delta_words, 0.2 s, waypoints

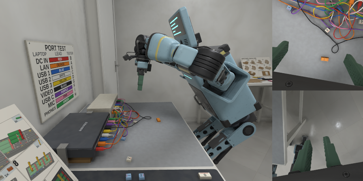R 24 191 1309, -3 100 -2, -33 0 94, 23. L 14 168 760, -14 99 -1, 1 1 100, 108. Base. Camera 398, -1 25 97, 100 3 0

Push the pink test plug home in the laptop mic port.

R right 0 L right 31 up 24 away 5 tipright 3 B500500500
